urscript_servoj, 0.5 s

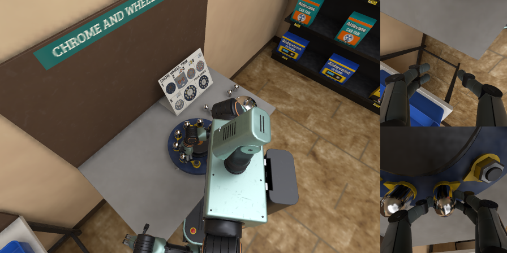R joints -39 16 129 20 -77 -121, 256 -241 76, 19 16 -97, -65 76 0, 36, tips 0 -27 145, 12 26 145, -12 27 146. L joints -12 5 127 4 -94 -12, 411 251 162, 35 0 -94, -91 25 -34, 52, tips 0 35 146, 12 -34 146, -12 -34 146. Torso joints 848. Base. Camera 161 240 1292, 6 -50 -87, -99 -12 0
servoj([-0.6741, 0.2798, 2.2444, 0.3447, -1.3352, -2.1199]) # right
rq_move(181) # right
set_thumb([0.000, -0.027, 0.145]) # right
set_index([0.012, 0.026, 0.145]) # right
set_middle([-0.012, 0.027, 0.146]) # right
servoj([-0.2126, 0.0806, 2.2089, 0.0653, -1.6414, -0.2061]) # left
rq_move(150) # left
set_thumb([0.000, 0.035, 0.146]) # left
set_index([0.012, -0.034, 0.146]) # left
set_middle([-0.012, -0.034, 0.146]) # left
set_torso([0.848])
set_base([0.000, 0.000, 0.0000])

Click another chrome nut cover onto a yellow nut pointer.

servoj([-0.6842, 0.2976, 2.2775, 0.3512, -1.3559, -2.0967]) # right
rq_move(212) # right
set_thumb([0.000, -0.001, 0.134]) # right
set_index([0.012, 0.008, 0.141]) # right
set_middle([-0.012, 0.007, 0.141]) # right
servoj([-0.2154, 0.0834, 2.2144, 0.0680, -1.6431, -0.2039]) # left
rq_move(148) # left
set_thumb([0.000, 0.034, 0.146]) # left
set_index([0.012, -0.034, 0.147]) # left
set_base([0.000, 0.000, 0.0003])
